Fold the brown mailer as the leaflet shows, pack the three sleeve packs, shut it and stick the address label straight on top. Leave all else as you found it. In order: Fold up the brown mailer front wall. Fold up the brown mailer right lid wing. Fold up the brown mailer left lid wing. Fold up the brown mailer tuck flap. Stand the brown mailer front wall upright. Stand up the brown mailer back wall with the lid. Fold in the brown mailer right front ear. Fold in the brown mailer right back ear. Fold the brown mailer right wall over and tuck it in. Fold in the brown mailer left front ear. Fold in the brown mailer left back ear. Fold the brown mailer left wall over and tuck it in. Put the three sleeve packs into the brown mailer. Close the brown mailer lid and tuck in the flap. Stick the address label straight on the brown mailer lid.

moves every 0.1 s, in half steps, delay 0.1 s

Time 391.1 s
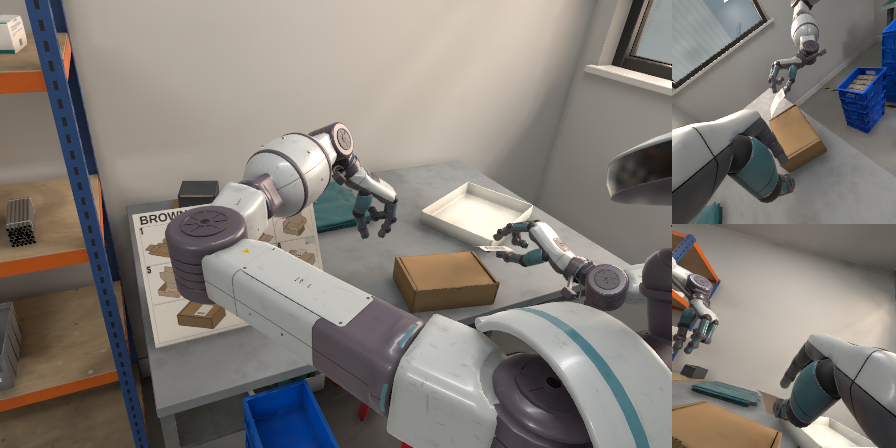C531 R611657500440552560485418555009t521537653i523579654m509555593e750609424 L530650498502600500402502478010t522463654i523421655m509446593e457602395

R433502504500496500500
R433502504e452506556
R441504502500498500500e457504548
R452502499e462504539
R460502494500498500500
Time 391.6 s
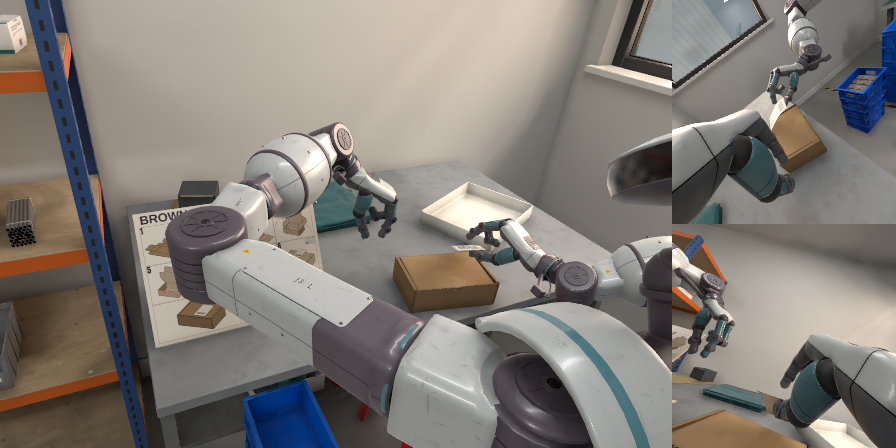C531 R594658501438552558483418555010t521536653i523579654m509555593e738612437 L530650498502600500402501478010t522463654i523421655m509446593e457603395

R465502493
R477504495
R488502496
hold
hold
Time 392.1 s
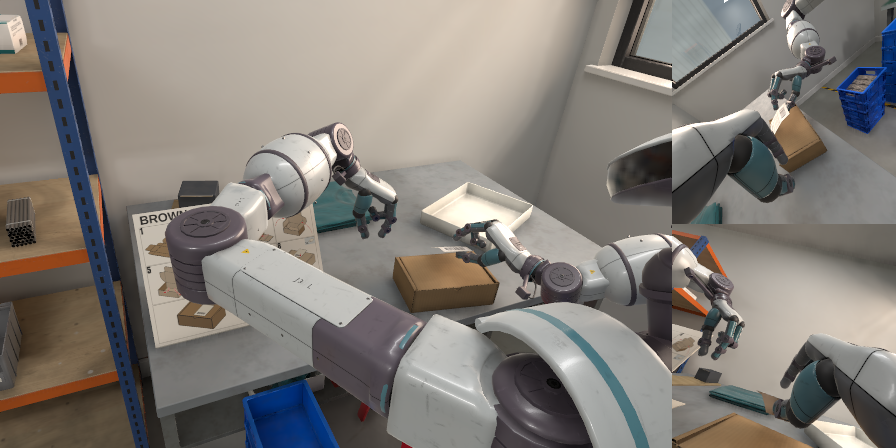C531 R587658500437552558483418555010t521536653i523579654m509555593e733614443 L530650498502600500402502478010t522463654i523421655m509446593e457603395

hold
Rt500501500
hold
hold
hold
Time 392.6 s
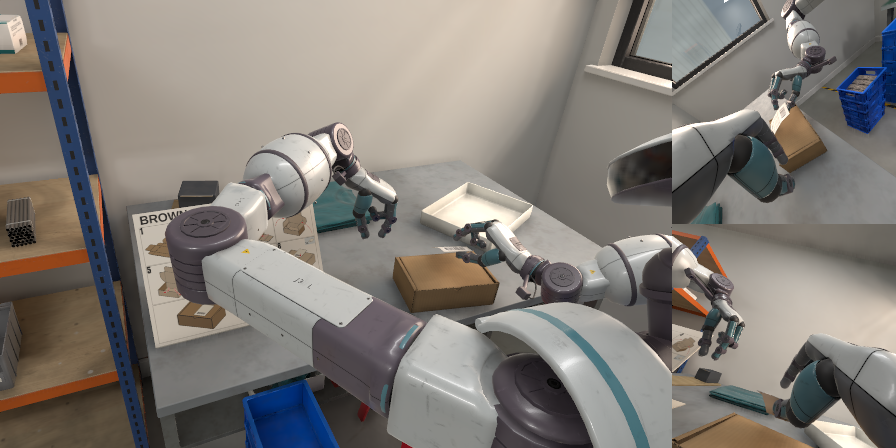C531 R587658500437552558483418555010t521537653i523579654m509555593e733614443 L530650498502600500402502478010t522463654i523421655m509446593e457603395

hold
Ri500497500
hold
Ri500497500
Ri500496500
